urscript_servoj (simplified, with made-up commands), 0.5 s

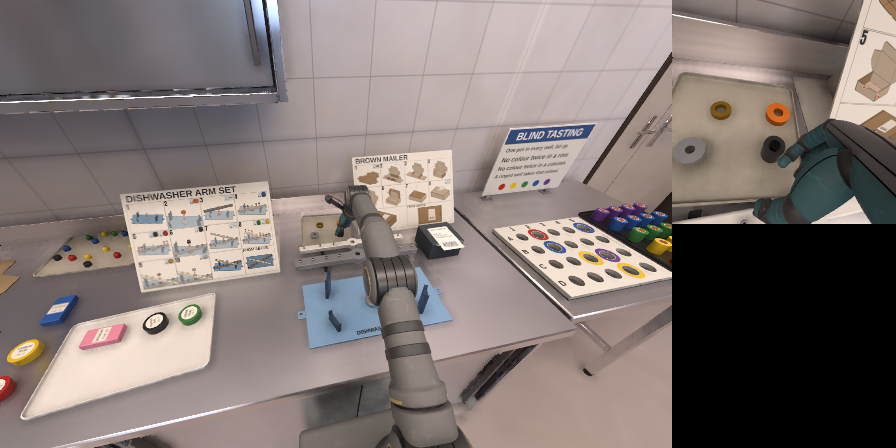R joints 4 59 -1 38 3 55 41, 703 -11 65, 1 44 -90, 77 -58 -27, 24, tips 13 14 104, 13 65 106, 5 37 63. Torso joints 522. Base. Camera 25 141 624, 78 -16 -61, -20 -98 0
servoj([0.0679, 1.0312, -0.0162, 0.6670, 0.0587, 0.9564, 0.7183])
rq_move(180)
set_thumb([0.013, 0.014, 0.104])
set_index([0.013, 0.065, 0.106])
set_middle([0.005, 0.037, 0.063])
set_torso([0.522])
set_base([0.000, 0.000, 0.0000])

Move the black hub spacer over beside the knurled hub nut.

servoj([0.1000, 0.9342, -0.0392, 0.9620, 0.0336, 0.4867, 0.6556])
rq_move(176)
set_base([0.000, 0.000, 0.0001])
